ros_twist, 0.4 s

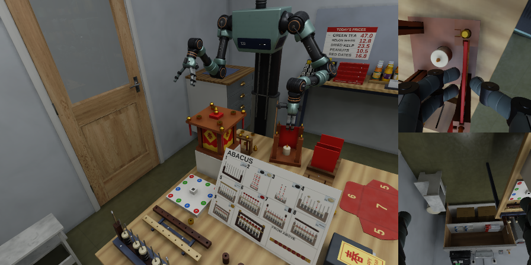R 541 -238 378, 56 0 -83, 0 100 0, 126, tips 0 -75 146, 12 74 147, -12 74 147. L 371 372 158, 6 2 -100, -95 -30 -7, 12, tips 0 15 145, 12 -14 146, -12 -14 147. Base. Camera 1465 702 795, -63 -58 -52, -64 76 -8

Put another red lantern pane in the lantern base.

right_twist: {linear: {x: 0.000, y: 0.000, z: 0.000}, angular: {x: 0.00, y: 0.00, z: 0.00}}
right_gripper: {position: 0.126}
right_thumb: {thumb_x: 0.000, thumb_y: 0.000, thumb_z: 0.000}
right_index: {index_x: 0.000, index_y: 0.000, index_z: 0.000}
right_middle: {middle_x: 0.000, middle_y: 0.000, middle_z: 0.000}
left_twist: {linear: {x: 0.017, y: 0.027, z: 0.072}, angular: {x: -0.04, y: 0.00, z: -0.03}}
left_gripper: {position: 0.015}
left_thumb: {thumb_x: 0.000, thumb_y: 0.003, thumb_z: 0.000}
left_index: {index_x: 0.000, index_y: -0.003, index_z: 0.000}
left_middle: {middle_x: 0.000, middle_y: 0.000, middle_z: 0.000}
cmd_vel: {linear: {x: 0.000, y: 0.000}, angular: {z: 0.000}}
